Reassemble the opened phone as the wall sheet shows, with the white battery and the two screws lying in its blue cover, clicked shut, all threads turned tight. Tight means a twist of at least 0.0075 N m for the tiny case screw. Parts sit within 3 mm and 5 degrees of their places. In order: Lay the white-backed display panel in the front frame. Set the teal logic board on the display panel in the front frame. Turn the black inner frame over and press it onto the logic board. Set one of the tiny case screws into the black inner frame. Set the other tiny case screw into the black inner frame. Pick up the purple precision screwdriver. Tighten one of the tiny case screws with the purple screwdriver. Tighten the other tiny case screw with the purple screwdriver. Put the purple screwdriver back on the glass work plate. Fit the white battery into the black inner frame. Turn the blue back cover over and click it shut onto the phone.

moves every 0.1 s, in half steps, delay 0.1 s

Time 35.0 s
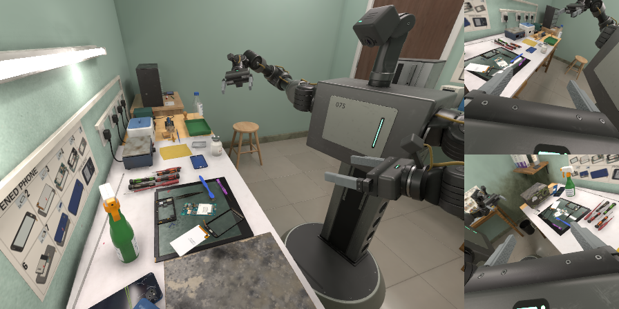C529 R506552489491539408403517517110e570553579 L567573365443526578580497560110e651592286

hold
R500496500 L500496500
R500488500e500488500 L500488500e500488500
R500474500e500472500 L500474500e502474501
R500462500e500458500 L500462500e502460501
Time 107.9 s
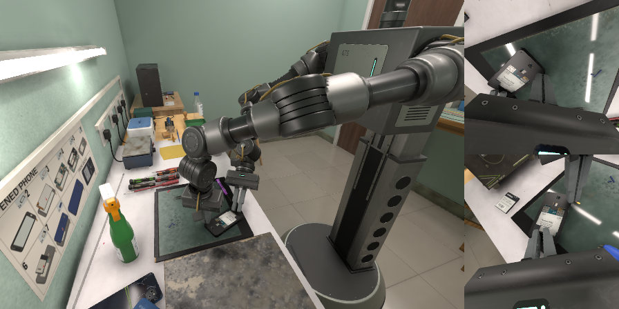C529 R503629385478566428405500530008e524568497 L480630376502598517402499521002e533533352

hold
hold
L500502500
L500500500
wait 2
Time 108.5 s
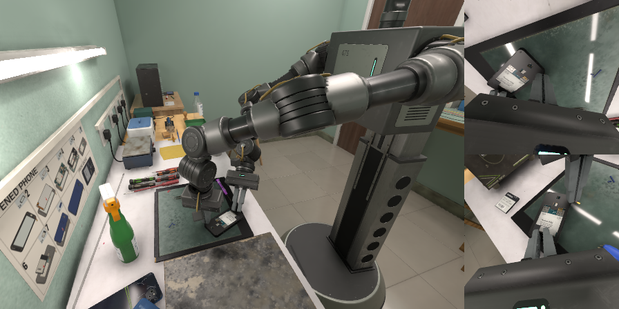C529 R503629385478566428405500530008e524568497 L480630376502598517402499521002e533533352

L500502500
L500504500
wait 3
L500502500
L498500499
hold
hold
L499502502
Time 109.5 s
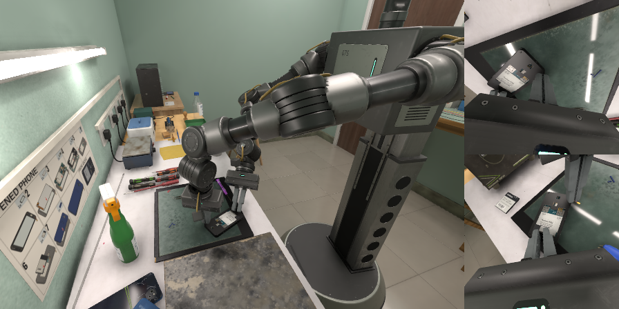C529 R503629385478566428405500530008e524568497 L480630376502598517402499521002e533533352

L499504502
hold
L500504500
hold
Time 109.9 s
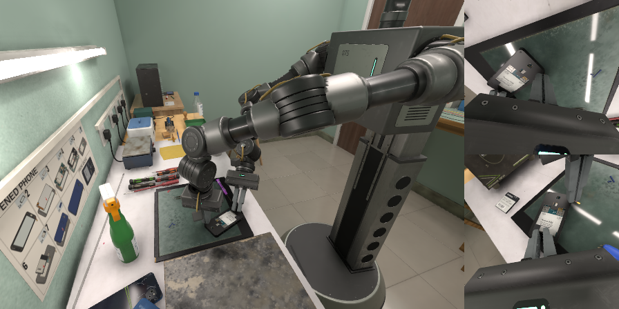C529 R503629385478566428405500530008e524568497 L480630376502598517402499521002e533533352

hold
L500502500
L500500500
hold
hold
L500502500
L500504500
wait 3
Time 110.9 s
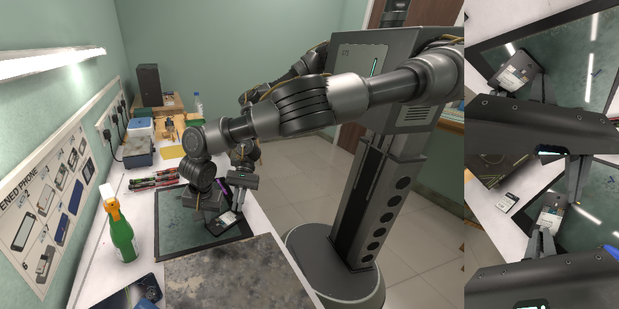C529 R503629385478566428405500530008e524568497 L480630376502598517402498521002e533533352

L500502500
L500500500
hold
hold
L498502499
L497504500
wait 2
